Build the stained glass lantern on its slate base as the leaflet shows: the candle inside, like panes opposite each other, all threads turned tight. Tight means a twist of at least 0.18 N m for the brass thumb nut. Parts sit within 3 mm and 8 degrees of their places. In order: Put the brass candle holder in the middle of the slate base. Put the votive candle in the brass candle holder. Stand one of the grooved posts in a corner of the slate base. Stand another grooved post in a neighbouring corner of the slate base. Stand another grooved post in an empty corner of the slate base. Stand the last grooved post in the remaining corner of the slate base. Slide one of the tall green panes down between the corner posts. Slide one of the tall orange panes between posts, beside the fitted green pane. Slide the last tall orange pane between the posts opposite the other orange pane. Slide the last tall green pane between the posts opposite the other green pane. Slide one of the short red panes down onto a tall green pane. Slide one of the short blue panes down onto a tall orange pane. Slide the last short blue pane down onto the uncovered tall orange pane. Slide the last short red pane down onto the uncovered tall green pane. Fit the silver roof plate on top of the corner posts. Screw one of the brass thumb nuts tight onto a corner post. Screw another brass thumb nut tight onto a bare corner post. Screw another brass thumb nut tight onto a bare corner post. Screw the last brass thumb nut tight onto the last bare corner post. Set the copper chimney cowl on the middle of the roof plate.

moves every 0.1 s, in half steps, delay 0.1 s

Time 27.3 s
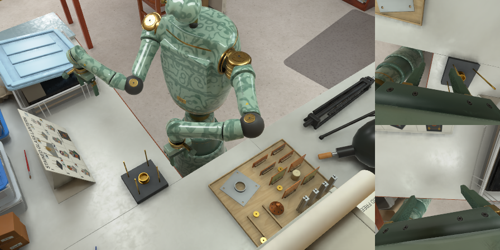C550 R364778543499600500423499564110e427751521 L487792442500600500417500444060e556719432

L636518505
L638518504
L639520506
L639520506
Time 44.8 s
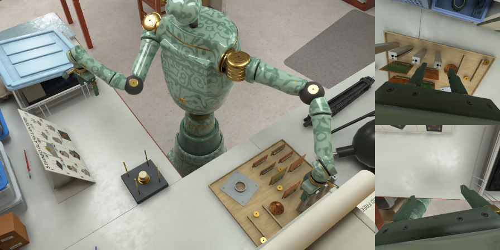C550 R364778543499600500423499564110e427751521 L615801402500600500417499444053e612717469

hold
L500514500500500500488
L500532500
L500546500
L498554501
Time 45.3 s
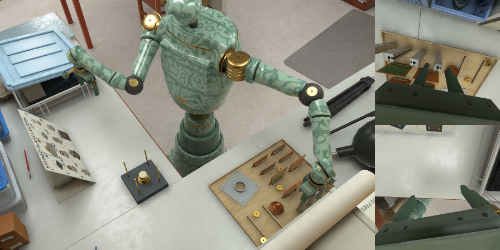C550 R364778543499600500423499564110e427751521 L614807402499600500417499444041e610718466

L500546500
L502532499
L501516502
hold
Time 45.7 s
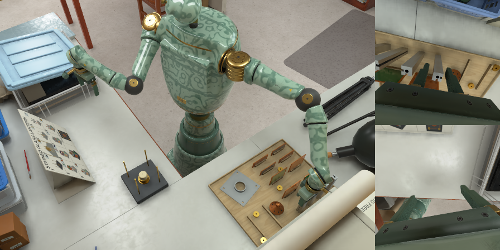C550 R364778543499600500423499564110e427751521 L614815402499600500417499444041e607719462

hold
hold
L500500500500500500460
hold
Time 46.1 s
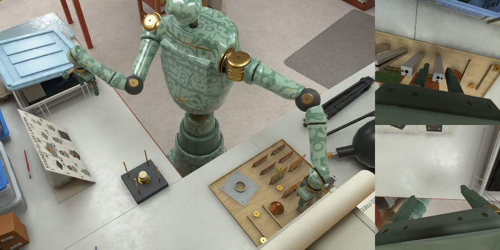C550 R364778543499600500423499564110e427751521 L614815402499600500417499444020e607719462

hold
hold
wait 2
L500482500
L498462501
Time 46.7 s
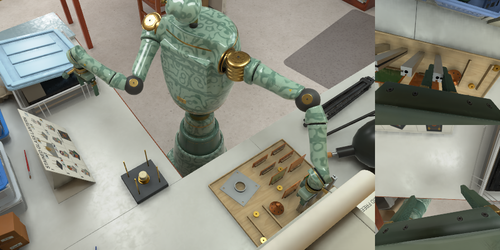C550 R364778543499600500423499564110e427751521 L615814402500600500417499444020e608719463

L489442502
L476428507
L440432514
L403444521e516488528
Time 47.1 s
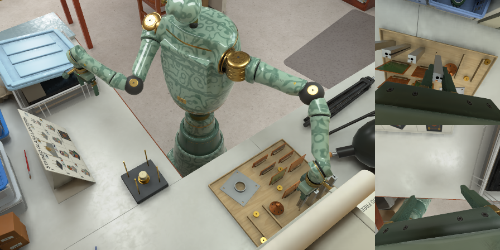C550 R364777543499600500423499564110e427751521 L608800404500600499417499444020e613716470

L382456526e509496518
L375464526e501500502
L372470528
L372470528
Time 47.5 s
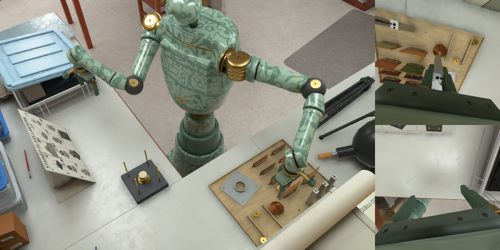C550 R364777543499600500423499564110e427751521 L583792409500600499417500444020e613715472

L370470529
L370470529
L373470529
L373470529
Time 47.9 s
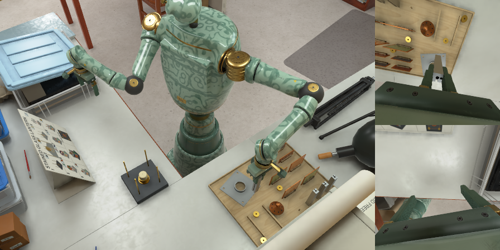C550 R364778543499600500423499564110e427751521 L556785415500600499417500444020e608715463

L372470528
L372470528
L372470528
L375470528e418502432
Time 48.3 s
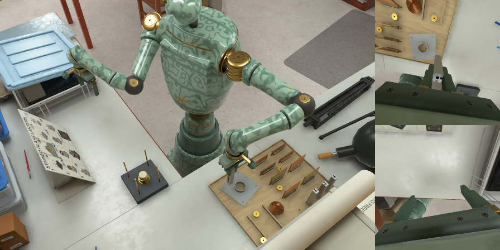C550 R364778543499600500423499564110e427751521 L528779421500600499417500444020e595717449

L375468528501498502500e409496436
L376468527e401494441
L376470527
L375468528
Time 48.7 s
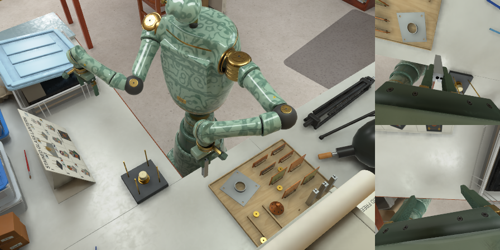C550 R364778543499600500423499564110e427751521 L501773427500600500418500443020e573716436

L376468527
L376470527
L374470527
L378470526
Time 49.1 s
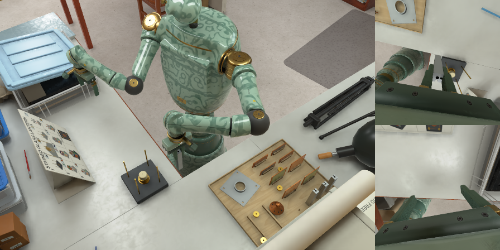C550 R364777543499600500423499564110e427751521 L474766433500600501418501443020e546714431

L393476523
L414488519
L449506510
L482520502
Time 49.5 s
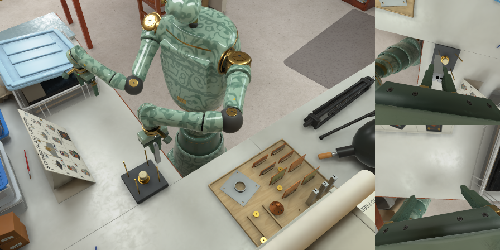C550 R364778543499600500423499564110e427751521 L455764438500600501418501443020e528713433

L499520498
L502512499
L500506500
hold
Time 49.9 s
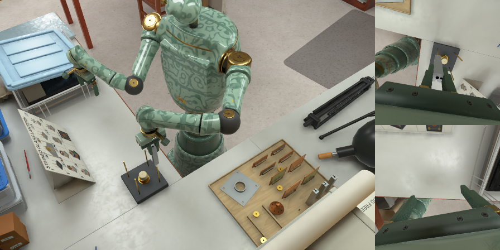C550 R364778543499600500423499564110e427751521 L455767438499600501418500443020e528715433

hold
L503498501
hold
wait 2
L503512501
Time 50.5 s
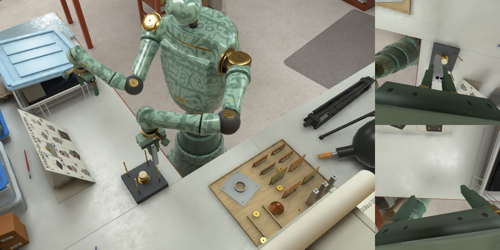C550 R364778543499600500423499564110e427751521 L455767438500600500418500443020e528715433

L503524501
L503526501
L502522499
L500520500
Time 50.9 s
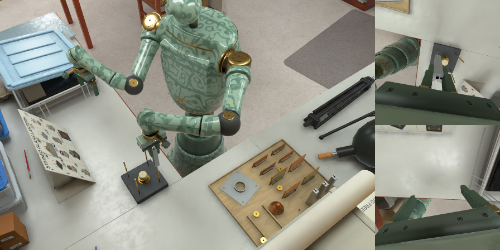C550 R364778543499600500423499564110e427751521 L456772438500600501418500443020e528718433

L501516502
L501508502
hold
hold
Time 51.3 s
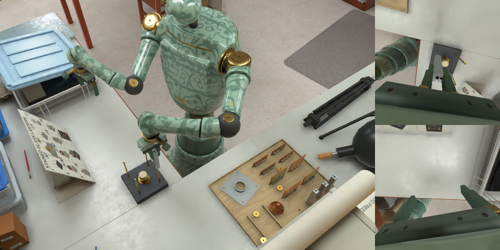C550 R364778543499600500423499564110e427751521 L456775437500600500418500443020e528719433

hold
L501518502
L501542502
L501570502
L500588500
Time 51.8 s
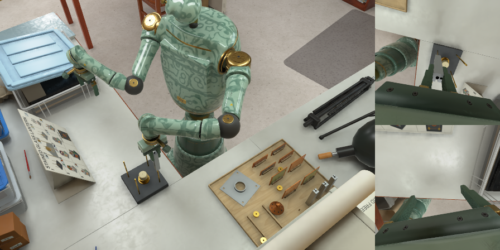C550 R364778543499600500423499564110e427751521 L455781437499600500418500443020e528724433

L501596502
L501594502
L501576502
L501554502
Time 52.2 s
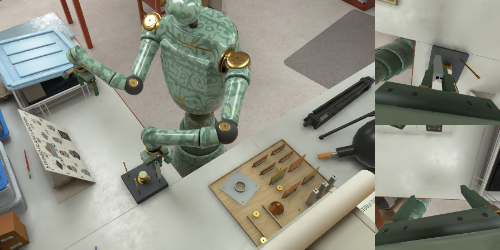C550 R364778543499600500423499564110e427751521 L455802437500600501418500443020e527735435

L501534502
L501520502
L503510501
hold
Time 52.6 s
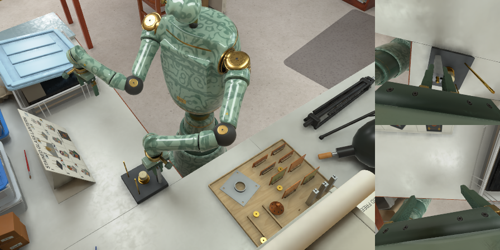C550 R364778543499600500423499564110e427751521 L455809438500600500418500443020e527738436

hold
L501498502499500498520
hold
hold
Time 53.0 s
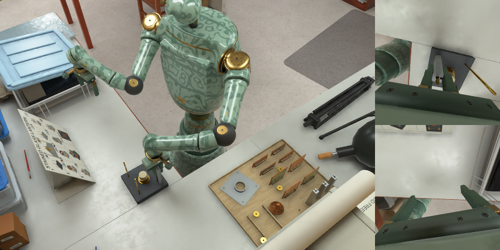C550 R364778543499600500423499564110e427751521 L455809438500600500418500443040e526738436

hold
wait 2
L500482500
L500464500
L502450499
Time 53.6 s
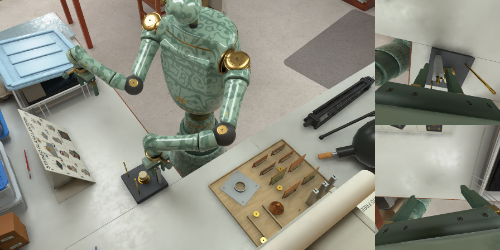C550 R364778543499600500423499564110e427751521 L455806438500600500418500443040e526736436

L506444501
L525436498
L550434493
L588456487
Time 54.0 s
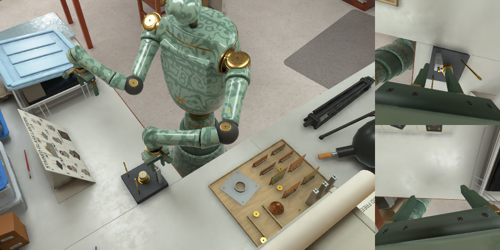C550 R364778543499600500423499564110e427751521 L459794437500600500418500443040e533729433

L619484483
L634502481
L634506481
L635506482
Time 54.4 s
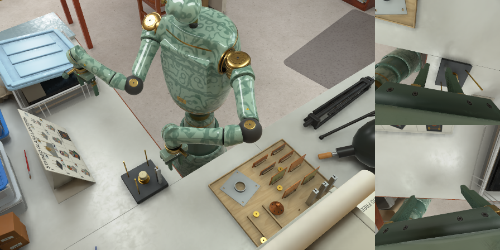C550 R364778543499600500423499564110e427751521 L484790433499600499418499443040e559726433

L633504483
L633506483
L635506482502502499500
L634504481
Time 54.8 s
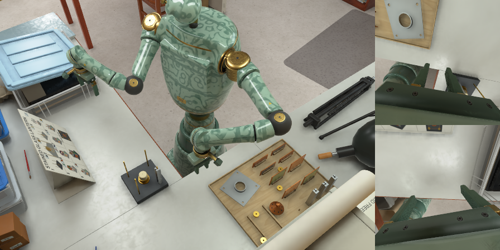C550 R364778543499600500423499564110e427751521 L512791429499600499417499444040e585722443

L632504482
L630504483
L632504482
L632504482
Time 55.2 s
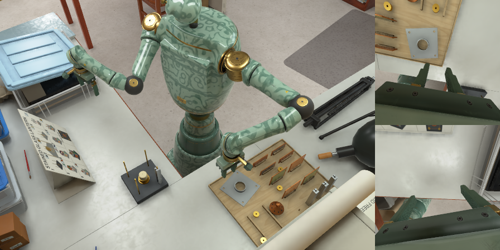C550 R364778543499600500423499564110e427751521 L540792424499600500417499444040e604716458

L630504483e551480569
L632504482e542486566
L629504481e533486557
L631504480e524486547
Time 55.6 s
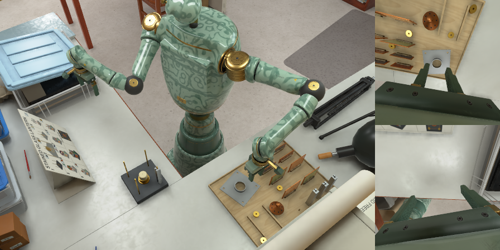C550 R364778543499600500423499564110e427751521 L569794420500600500417500444040e614712472

L631502480e517488537
L630504483e513494530
L629502481e508496519
L629504481e504504509
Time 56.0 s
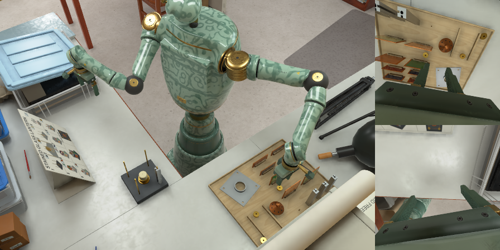C550 R364778543499600500423499564110e427751521 L597795415499600500417500444040e617710479

L628504482
L611508483
L589512486
L552520492
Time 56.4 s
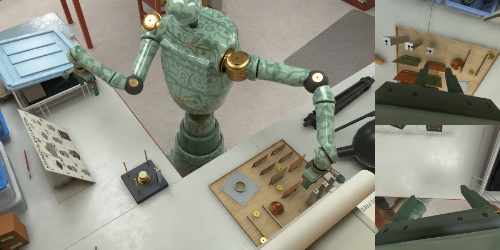C550 R364777543499600500423499564110e427751521 L622796412499600500417499444040e616712477

L521526496
L503520498
L500512500500500500500
L498506501
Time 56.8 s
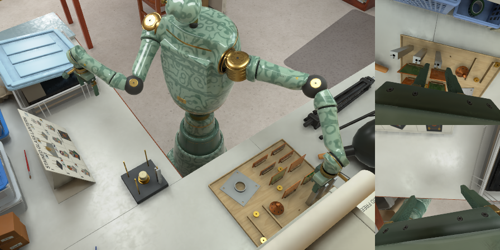C550 R364778543499600500423499564110e427751521 L627801411499600500417499444040e615714474

hold
hold
hold
hold
L500514500
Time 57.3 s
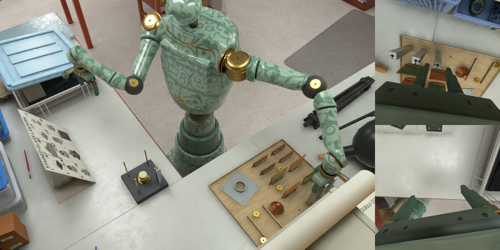C550 R364778543499600500423499564110e427751521 L627801411499600500417499444040e615714474

L500530500
L499546498
L500554500
L500546500
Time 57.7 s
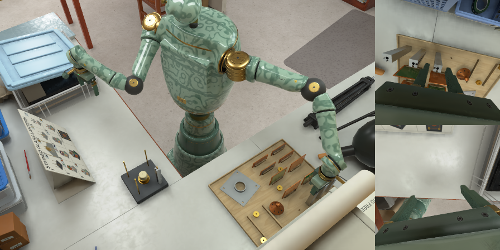C550 R364778543499600500423499564110e427751521 L627809410499600500417499444040e612717470

L500532500
hold
L501504502
hold
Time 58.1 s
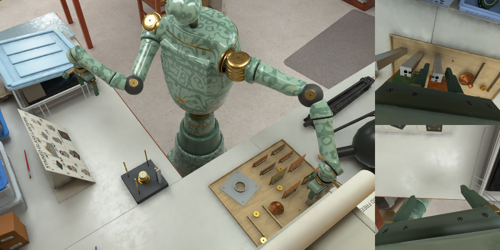C550 R364777543499600500423499564110e427751521 L627815410499600500417499444040e611718467

hold
L500498500500500500460
hold
hold
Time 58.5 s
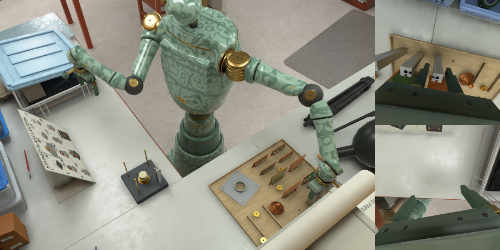C550 R364778543499600500423499564110e427751521 L627815410499600500417499444022e611718467

hold
hold
hold
L498482501
L498460501e515490526
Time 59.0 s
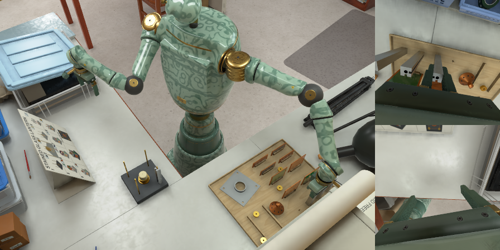C550 R364778543499600500423499564110e427751521 L627814410499600500417499444020e611718468

L496438501e519484535
L484422501e520478537
L455412504
L421414504
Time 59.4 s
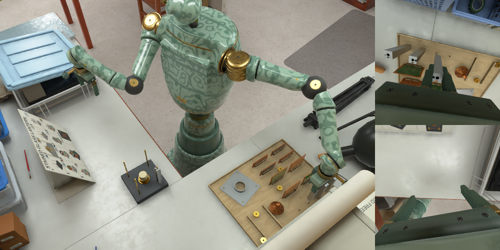C550 R364777543499600500423499564110e427751521 L622798411500600500417499444020e616713477

L391436506
L373460508
L367474507e495498489
L366478508e491508479
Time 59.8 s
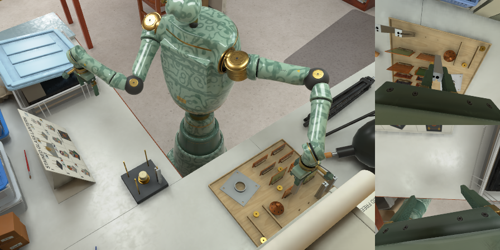C550 R364778543499600500423499564110e427751521 L597787412500600500417500444020e616709478

L364480509
L364480509
L364480509
L364480509
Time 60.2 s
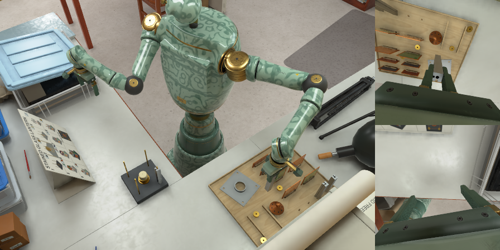C550 R364777543499600500423499564110e427751521 L569783414500600500417500444020e612711470

L366478508
L367478507
L367478507
L369478508
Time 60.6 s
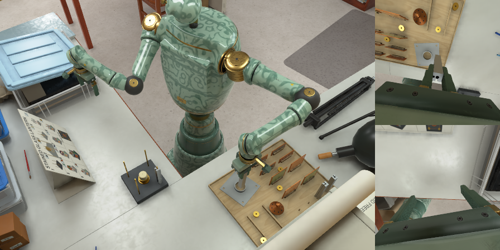C550 R364777543499600500423499564110e427751521 L540778416500600500417500444020e601716454

L369478508e415520427
L369478508
L367478507498500501500
L366480508
